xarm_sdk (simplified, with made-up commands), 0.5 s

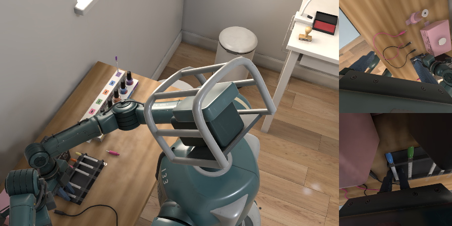R 458 47 20, -35 1 -94, -1 -100 0, 18. L 389 228 244, -1 -1 -100, 71 -70 0, 110. Base. Camera -20 518 1234, 19 -60 -78, -94 -35 5
right.set_servo_cartesian([458.3, 47.3, 20.3, -179.8, 20.5, -0.3])
right.set_gripper_position(137)
left.set_servo_cartesian([388.5, 227.5, 244.1, -180.0, 0.5, 45.6])
left.set_gripper_position(850)
base.move(0.0, 0.0, 0.0)

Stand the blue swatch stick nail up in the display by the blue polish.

right.set_servo_cartesian([458.3, 47.1, 29.2, -179.8, 20.5, -0.3])
right.set_gripper_position(48)
